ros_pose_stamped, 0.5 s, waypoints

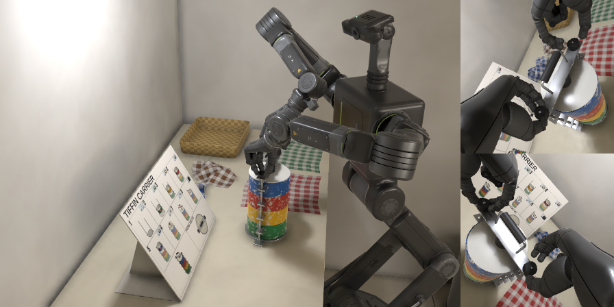R 314 -28 277, 0 0 -100, 99 -17 0, 31, tips 15 23 124, 24 70 125, 6 70 125, -10 40 66, -21 39 60. L 402 107 264, 2 -1 -100, -35 94 -2, 16, tips 15 -31 124, 24 -63 125, 5 -62 125, -10 -43 56, -22 -42 51. Base. Camera 793 1328 954, -21 -87 -44, -97 23 0
right_pose: {position: {x: 0.3139, y: -0.0284, z: 0.2767}, orientation: {x: -0.764, y: -0.645, z: -0.002, w: 0.001}}
right_gripper: {position: 0.0315}
right_thumb: {thumb_x: 0.0148, thumb_y: 0.0234, thumb_z: 0.1242}
right_index: {index_x: 0.0238, index_y: 0.0701, index_z: 0.1251}
right_middle: {middle_x: 0.0060, middle_y: 0.0697, middle_z: 0.1254}
right_ring: {ring_x: -0.0098, ring_y: 0.0404, ring_z: 0.0660}
right_little: {little_x: -0.0209, little_y: 0.0395, little_z: 0.0596}
left_pose: {position: {x: 0.4020, y: 0.1072, z: 0.2641}, orientation: {x: -0.177, y: 0.984, z: -0.008, w: 0.008}}
left_gripper: {position: 0.0162}
left_thumb: {thumb_x: 0.0152, thumb_y: -0.0312, thumb_z: 0.1237}
left_index: {index_x: 0.0243, index_y: -0.0628, index_z: 0.1250}
left_middle: {middle_x: 0.0053, middle_y: -0.0620, middle_z: 0.1249}
left_ring: {ring_x: -0.0100, ring_y: -0.0427, ring_z: 0.0560}
left_little: {little_x: -0.0218, little_y: -0.0417, little_z: 0.0510}
base: {forward: 0.0000, left: 0.0000, turn_left: 0.000}

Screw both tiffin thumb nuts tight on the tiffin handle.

right_pose: {position: {x: 0.3147, y: -0.0287, z: 0.2626}, orientation: {x: -0.764, y: -0.645, z: -0.002, w: 0.001}}
right_gripper: {position: 0.0319}
right_thumb: {thumb_x: 0.0139, thumb_y: 0.0231, thumb_z: 0.1243}
right_index: {index_x: 0.0245, index_y: 0.0703, index_z: 0.1255}
right_middle: {middle_x: 0.0060, middle_y: 0.0698, middle_z: 0.1254}
right_ring: {ring_x: -0.0099, ring_y: 0.0404, ring_z: 0.0658}
right_little: {little_x: -0.0214, little_y: 0.0395, little_z: 0.0589}
left_pose: {position: {x: 0.4012, y: 0.1087, z: 0.2644}, orientation: {x: -0.176, y: 0.984, z: -0.006, w: 0.004}}
left_gripper: {position: 0.0014}
left_thumb: {thumb_x: 0.0106, thumb_y: -0.0463, thumb_z: 0.1186}
left_index: {index_x: 0.0221, index_y: -0.0509, index_z: 0.1211}
left_middle: {middle_x: 0.0062, middle_y: -0.0559, middle_z: 0.1217}
left_ring: {ring_x: -0.0101, ring_y: -0.0429, ring_z: 0.0558}
left_little: {little_x: -0.0214, little_y: -0.0417, little_z: 0.0509}
